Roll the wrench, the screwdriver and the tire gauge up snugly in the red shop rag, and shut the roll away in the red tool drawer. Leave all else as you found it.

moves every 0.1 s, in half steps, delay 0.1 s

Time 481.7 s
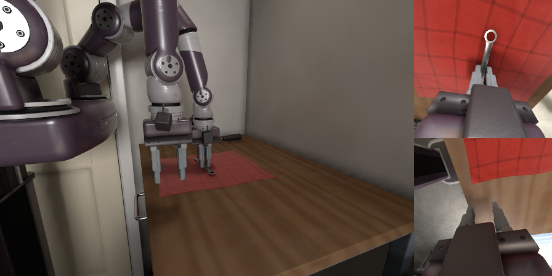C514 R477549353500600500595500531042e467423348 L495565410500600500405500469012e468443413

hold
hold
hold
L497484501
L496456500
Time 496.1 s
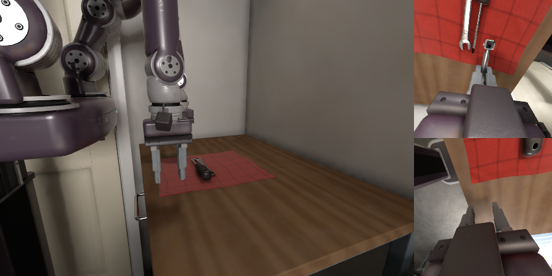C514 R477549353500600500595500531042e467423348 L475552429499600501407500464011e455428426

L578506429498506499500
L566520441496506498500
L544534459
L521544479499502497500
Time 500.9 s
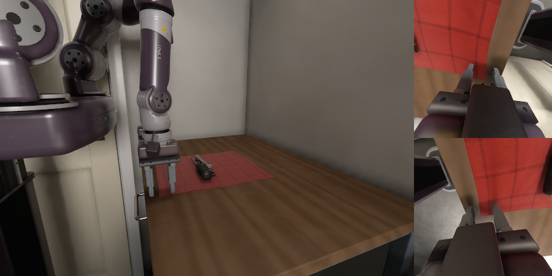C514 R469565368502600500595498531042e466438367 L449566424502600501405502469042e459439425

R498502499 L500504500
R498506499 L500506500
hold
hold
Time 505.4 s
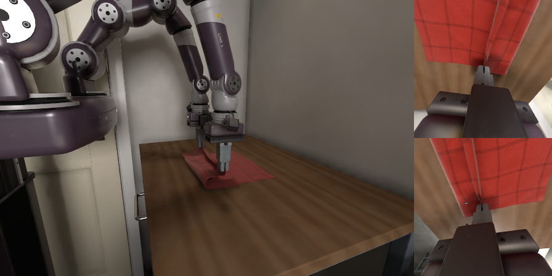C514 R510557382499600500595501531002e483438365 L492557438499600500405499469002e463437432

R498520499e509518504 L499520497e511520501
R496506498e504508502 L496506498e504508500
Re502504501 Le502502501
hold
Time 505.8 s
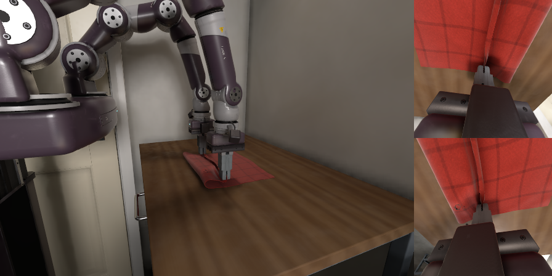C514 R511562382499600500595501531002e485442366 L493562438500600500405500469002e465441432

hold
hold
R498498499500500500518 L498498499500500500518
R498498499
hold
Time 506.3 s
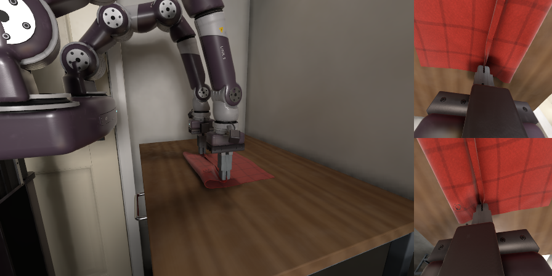C514 R511562382499600500595501531008e485442366 L493562438500600500405500469011e465441432

hold
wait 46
R500496500 L503494499
R512478503 L514476502
R527462508501500498522 L533458509500500500522
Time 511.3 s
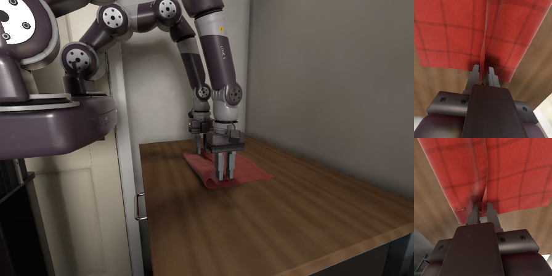C514 R511562382499600500595501531020e485442366 L493562438500600500405500469020e465441432

R549460514 L559460519
R569470522 L585474527
R586486528 L600490532
R594498531 L603500534501500498500
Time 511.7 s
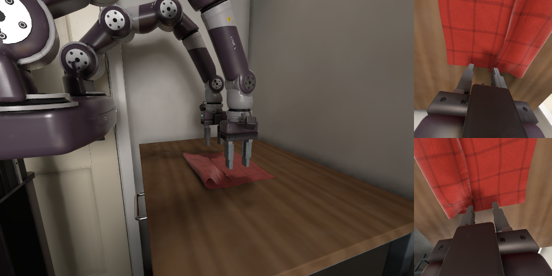C514 R523555386500600500595500531042e486441365 L508555442499600500405499469042e466440433

R594502531 L594512531
R588506529 L577524525
R567520521 L545536513
R544536514 L516544503
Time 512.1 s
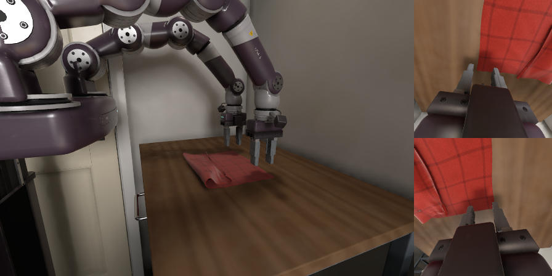C514 R542556392499600500595501531042e494453366 L526558449499600500405499469042e473454436

R521540508 L501536498
R505534503 L496522498
R498524499 L496514498
R498516499 L496512498
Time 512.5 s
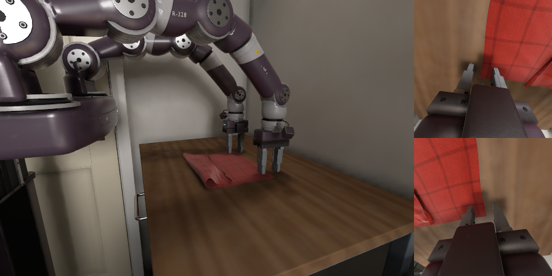C514 R546563394500600500595501531042e497464367 L527565449500600500405500469042e475461437

R498512499
R498512499
hold
hold
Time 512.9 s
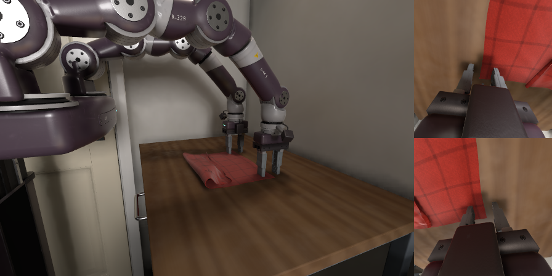C514 R546565394500600500595500531042e497467367 L527565449500600500405500469042e476462437

R479508492 L479506492
R464506487501500498460 L464506487500500500460
R466506488500500500460 L468506489500500500460
R483504494501500498469 L483504494500500500466
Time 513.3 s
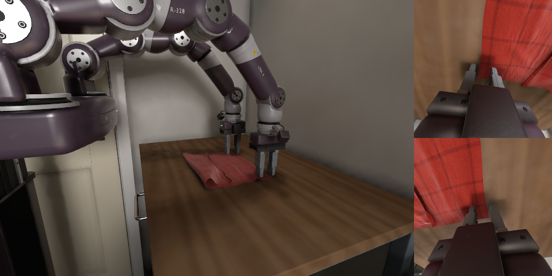C514 R542565393500600500595500531015e496463367 L523565447500600500405500469019e475460436

hold
hold
hold
R493480497 L495482497
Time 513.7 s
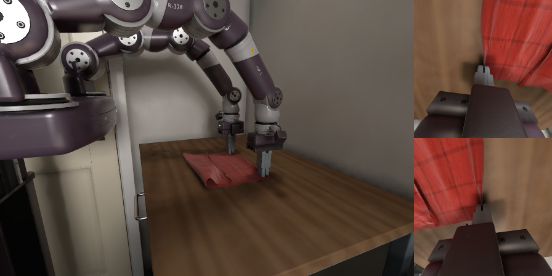C514 R542565392501600500595499531002e496462367 L522565447500600500405500469002e474459436

R487454496 L488454497
R478422494499500502500 L479426492
R466406488 L466414488
R453404482 L454412485
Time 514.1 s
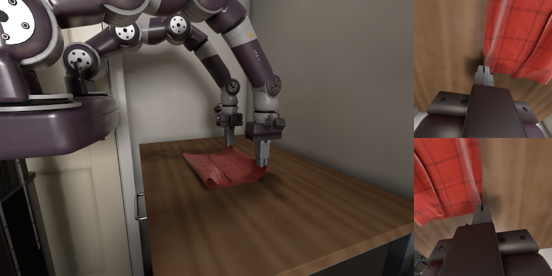C514 R539554392501600500595499531002e493453366 L520555446501600500405501469002e472451435

R441410479 L445416480
R429424477 L435426478
R420436473 L427438476
R410450470 L417452474
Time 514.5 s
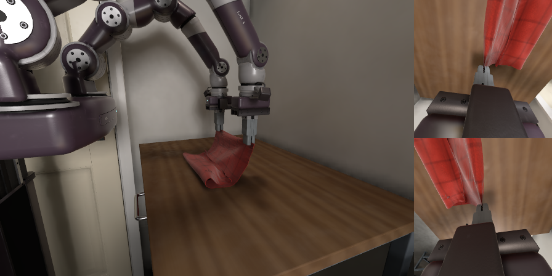C514 R526537387501600500595499531002e484434362 L508539443501600500405501469002e462433432

R403466467 L410464470
R399484465 L406478469
R399500465 L405494468
R403518467 L406510469
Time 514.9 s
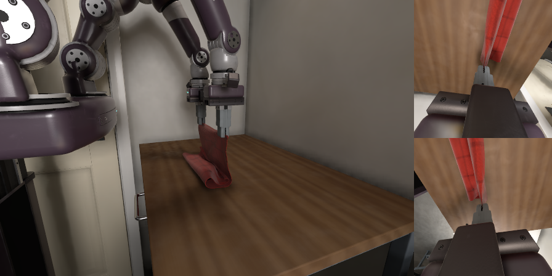C514 R507531381501600500595499531002e472421357 L490533437501600500405501469002e450421429

R405534468 L409526472
R414552470 L417542474
R425564475 L423554475
R443568480 L434564480
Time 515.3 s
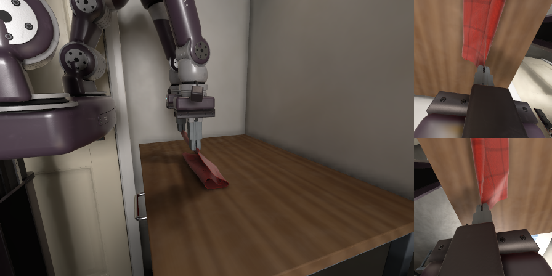C514 R488540375500600500595500531002e466419357 L472540431500600500405500469002e444418426

R460566486 L448572484
R476564491 L463572489e537556502
R487562496 L475568492
R495556497 L485558495
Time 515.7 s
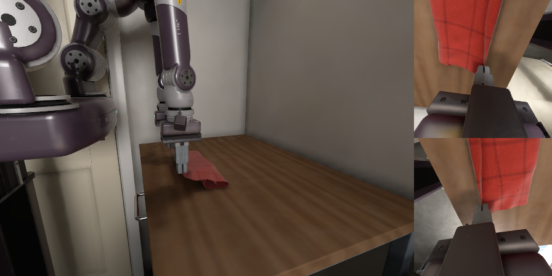C514 R481555372500600500595501531002e470427363 L463555428500600500405500469002e451427426

R498546499 L493546497
R501528498 L496526498
R501508498501500498520 L498508499500500500520
hold
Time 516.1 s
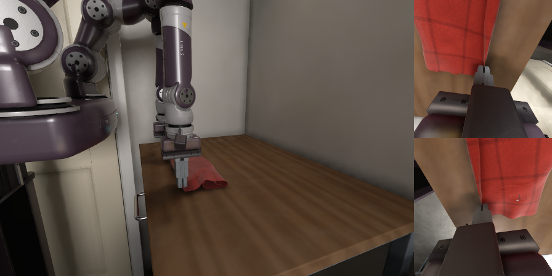C514 R481563372500600500595500531002e474436367 L462563427500600500405500469008e457436427

hold
hold
R498494499 L500494500
R496472500 L500470500
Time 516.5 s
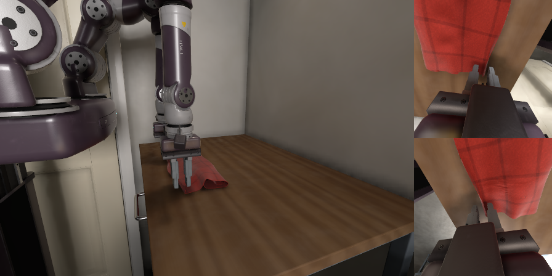C514 R481563372500600500595500531022e474436367 L461563427500600500405500469022e457436427

R494446499 L498444499
R493434497500500500500 L499434497
R493438497 L499440497
R496462498 L500462500
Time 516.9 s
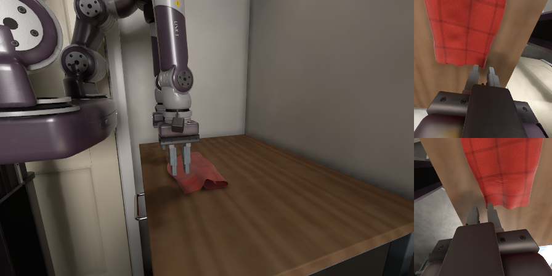C514 R480552372500600500595500531022e469428363 L462552427500600500405500469022e451428426

L500484500
hold
hold
B499500500
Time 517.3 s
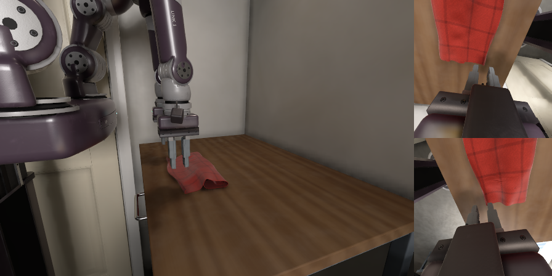C514 R480549372500600500595500531022e466424361 L462549427500600500405500469022e447424425

B493500500
B481500500
B467500500
B454500499
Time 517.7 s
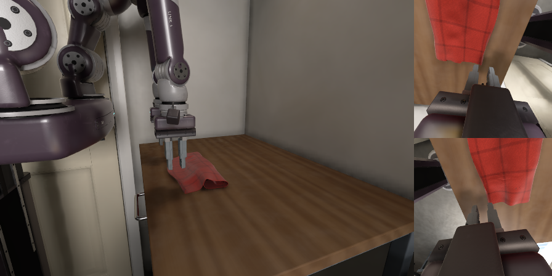C514 R477549371499600500595501531022e463424360 L458550426499600500405499469022e444423424

B444500499
B438500499
B436500500
B437500500
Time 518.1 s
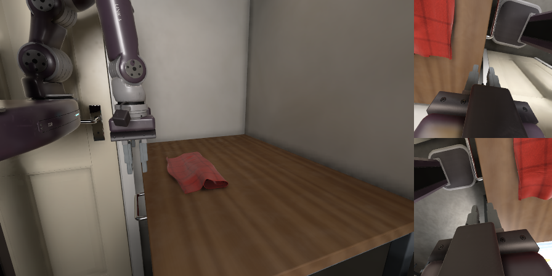C514 R452549363500600500595500531022e442424353 L434549419500600500405500469022e423423418

B442500499
B449500499
B460500500
B473500500
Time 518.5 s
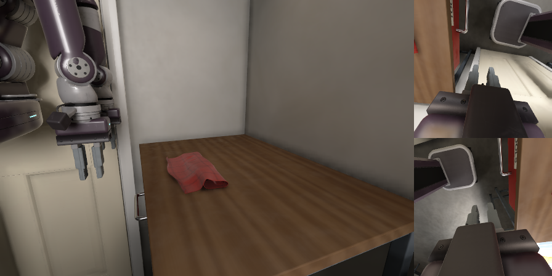C514 R430549356500600500595500531022e419424346 L412549412500600500405500469022e400424411

B487500500
hold
hold
hold
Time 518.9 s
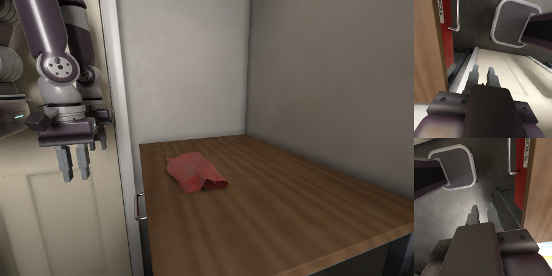C514 R426549355500600500595500531022e412424344 L407549410500600500405500469022e393424408

hold
hold
hold
hold
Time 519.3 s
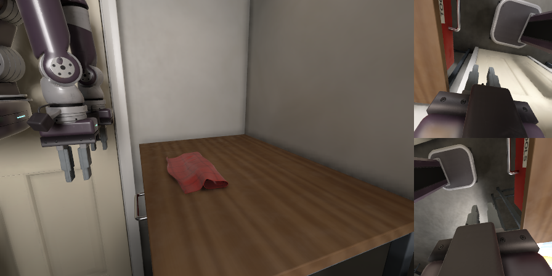C514 R426549355500600500595500531022e412424344 L408549410500600500405500469022e393424408

hold
R506520516504498495540
R513544533509498491540
R518568551513496486540
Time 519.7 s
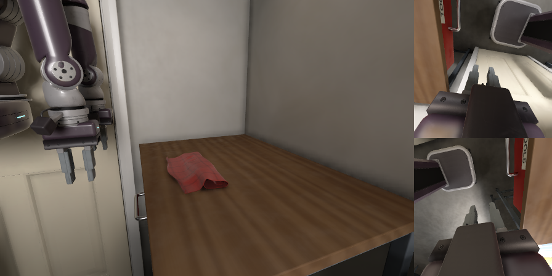C514 R427552357502600502595498532046e413426345 L408549410500600500405500469022e393424408

R522580561517496484533
R524586567517496484500
R524586565517496484500
R522582557516496485500
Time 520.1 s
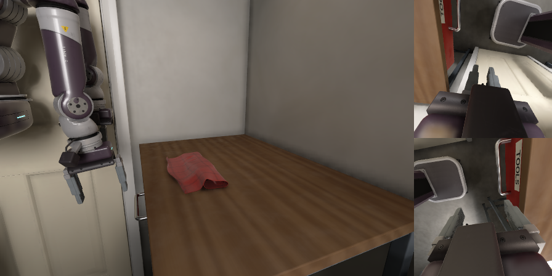C514 R432569370512599512593485533094e418441355 L408549410500600500405500469022e393424408

R517574544512498488500
R514564531509498491500
R512558521
R510556516
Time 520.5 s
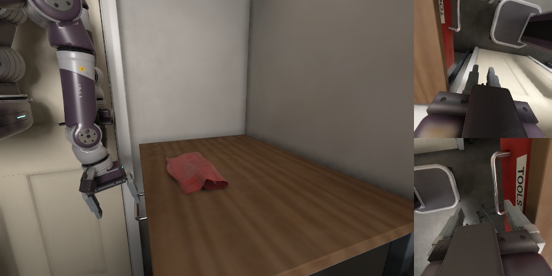C514 R436584379518596519591476533094e420458363 L408549410500600500405500469022e393424408

R506552510
R490538502
R471520491
R451506481497500505500
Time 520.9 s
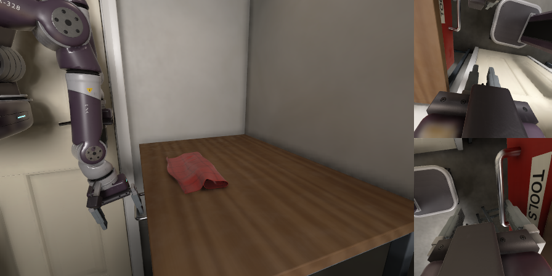C514 R436594381519596520591475533094e421469365 L408549410500600500405500469022e393424408

R428502470490500511500
R411500464485500517500
R402498460483502521500
R397498455481500522500
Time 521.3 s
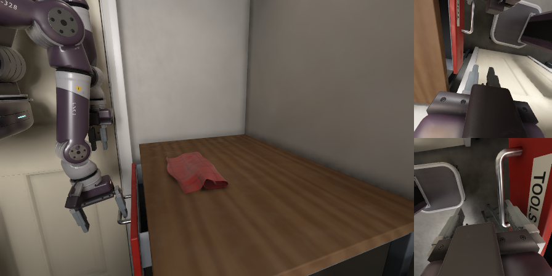C514 R423593376513598514593482534094e416468368 L408549410500600500405500469022e393424408

R397498455477500520500
R397496455476500517500
R400496454476500517500
R413496460479500516500
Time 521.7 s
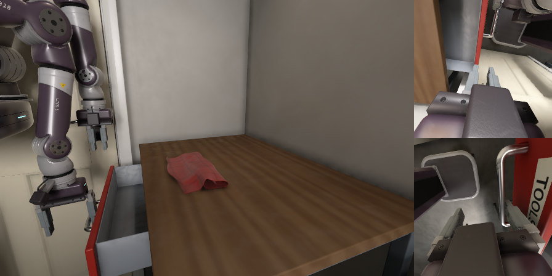C514 R404592369503600500594497534094e405465374 L408549411500600500405500469022e393424408

R430496466483500512500
R458498476
R483498485496500505500
hold
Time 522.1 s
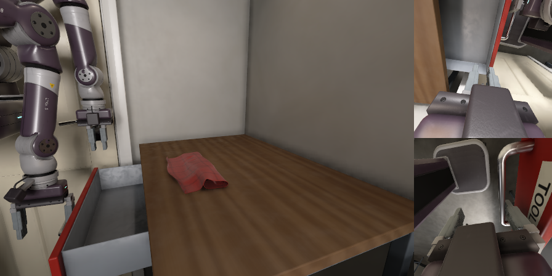C514 R392592365497600492594506534094e396465377 L408549411500600500405500469022e393424408

R496500489498500504500
hold
hold
R502478496
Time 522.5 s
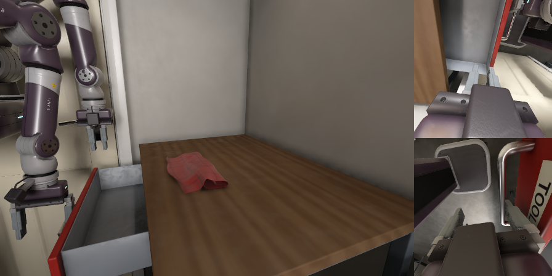C514 R392592364496600491594507534094e397465377 L408549411500600500405500469022e393424408

R509456500
R511428505
R513410506
R534408503501500498500
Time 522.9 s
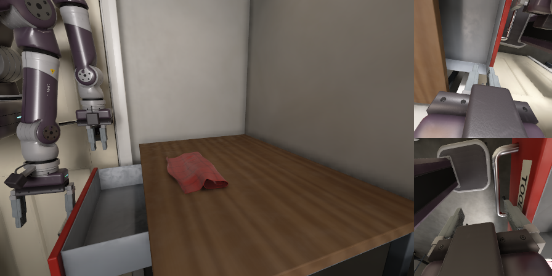C514 R394581365495599491594508534094e398457375 L408549410500600500405500469022e393424408

R559420497503500499500
R580438490503502499500 L499498497
R596452488504502497500
R603458489504502497500
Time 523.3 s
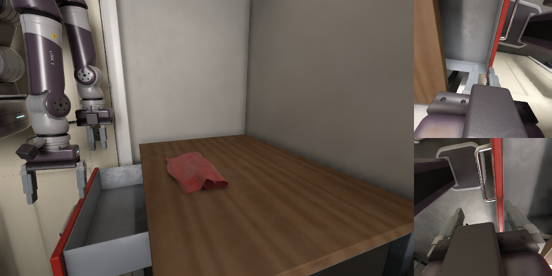C514 R407566364496600493594506534094e405440366 L407549410500600500405500469022e393424408

R603458489504502495500 L503498499500500500540
R601458488506502496500 L523498507500500500540
R603458489506502496500 L550500517501500498540
R606462491504502497500 L577500525501500498531
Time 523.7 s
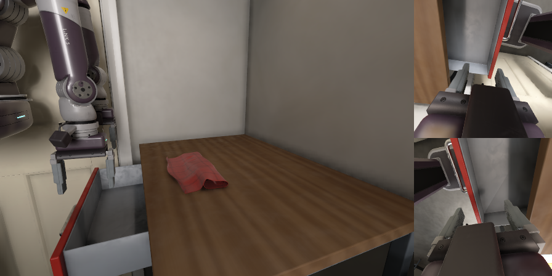C514 R428558361498600497594503533094e417433355 L411549411500600500405500469067e394424409

R607466494504502495500 L594500530
R607472503 L603500531
R607480513503500495500 L604500532
R606488524503500495500 L603500534502498496500
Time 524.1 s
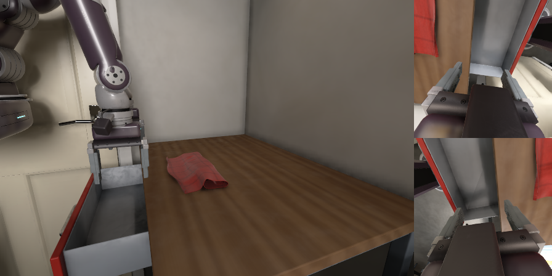C514 R450552361499600500595501532094e424431345 L431550418500600500405500469092e400428412

R605492530503500495500 L603500534
R604494532503500495500 L604500532500500496500
R603496534503500495500 L604500532500500496500
R603496534503500495500 L603500531
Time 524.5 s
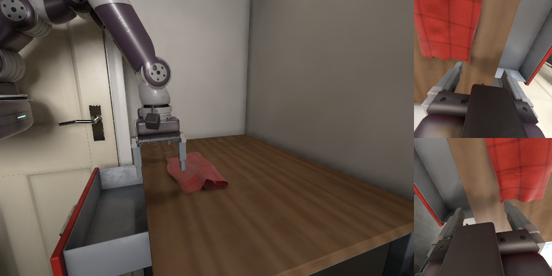C514 R472550368502600502595498532094e432438345 L453550425501600500405501469092e408437415

R603498534503500495500 L602500533
R600504532503500495500 L598506531502500496500
R590514530 L589516527
R563532521502500496500 L564534519501498498500
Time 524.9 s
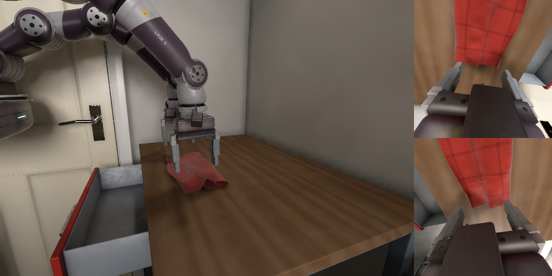C514 R494551374504600503595495532094e439451346 L474551432502600500405502469092e417450419

R536548513 L537550511499498502500
R517552506 L516552503499500502500
R507546503 L506546501
R500534500 L501534498500500500500
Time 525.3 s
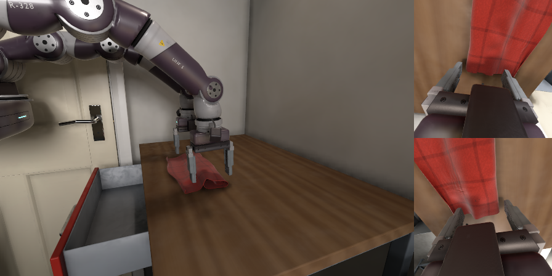C514 R501560377505600503595494532094e444467348 L482561434500600500405500468092e423467420

R498522499 L498522499
R498510499 L498510499
hold
R498502499501500498500
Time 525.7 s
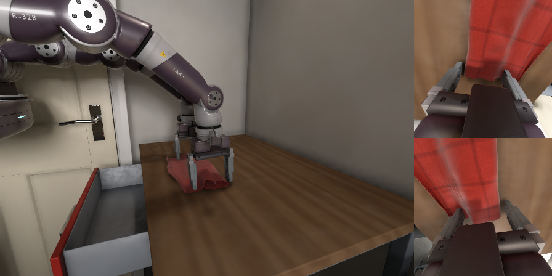C514 R502564377505600503595494532094e445472348 L482565434500600500405500468092e423473421

hold
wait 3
R498502499501500498460 L498498499500500500460
R498502499501500498460 L498498499500500500460
R498502499501500498460 L496498498500500500460
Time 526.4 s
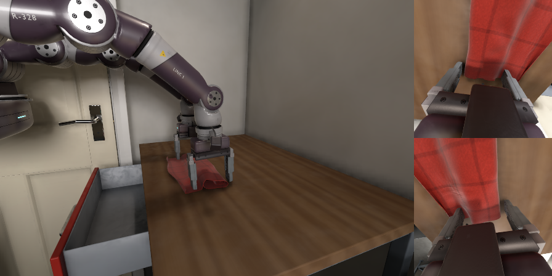C514 R502564377505600503595494532086e445472348 L482565434500600500405500468081e423473421

R498502499501500498490 L496498498500500500490
R498500499501500498490 L498498499500500500490
R496500498501500498490 L498498499500500500490
R498500499500500500490 L498498499500500500490
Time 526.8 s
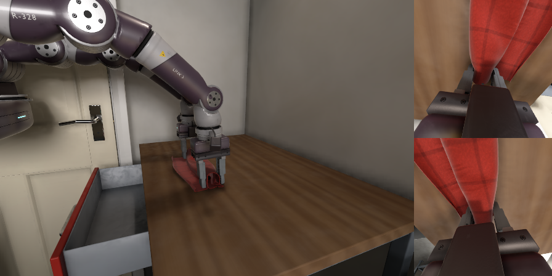C514 R502564377506600503595494532044e445471348 L482565434500600500405500468030e423473421

R496500498500500500490 L496498498501500498490
R496500498500500500490 L496498498501500498490
R498500499500500500490 L498496499500500500490
R498500499500500500490 L498498499500500500494
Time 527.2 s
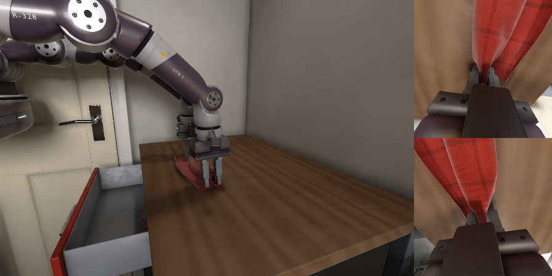C514 R502564377506600503595493532024e445471348 L482565434500600500405500468012e423472421

R498500499501500498492 L498498499500500500494
R498500499501500498492
R496500498500500500495 L498498499500500500495
R496500498500500500495 L498498499500500500495
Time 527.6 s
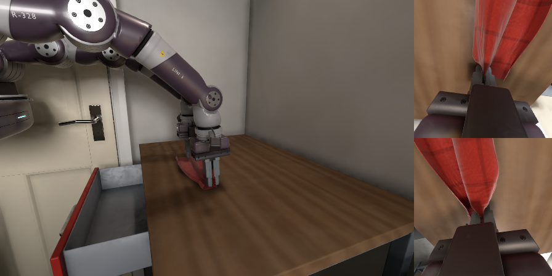C514 R502564377507600503595493532009e445471348 L482565434500600500405500468009e423473421

hold
R496496498 L496494498
R493476497 L493474497
R487454496 L487450494
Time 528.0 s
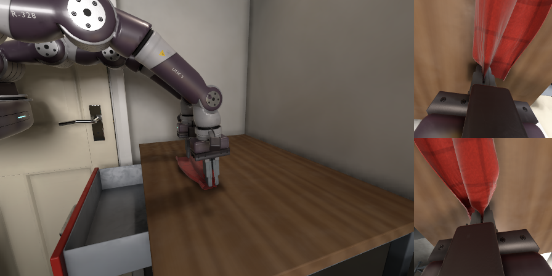C514 R502564377507600503595493532008e445471348 L482565434500600500405500468008e423472421

R468442489499500502500 L468442489
R447448481 L444448482
R424466473498498504500 L422468474
R409486468 L409486468499498502500
